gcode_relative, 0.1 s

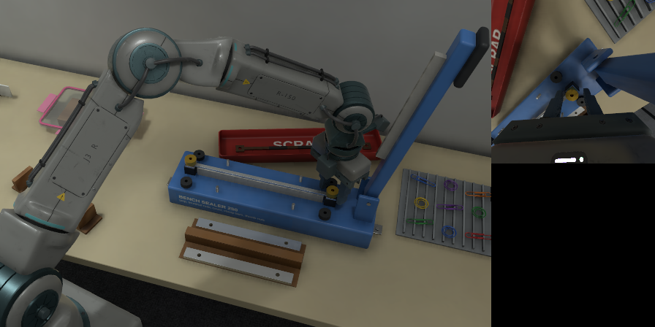R 561 -323 98, 0 -1 -100, -44 -90 0, 40. Base. Camera -138 -466 951, 60 29 -75, 46 -89 2

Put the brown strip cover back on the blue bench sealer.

G91 G1 X-0.6 Y0.8 Z3.4 A0.0 B0.0 C0.7 S39.7
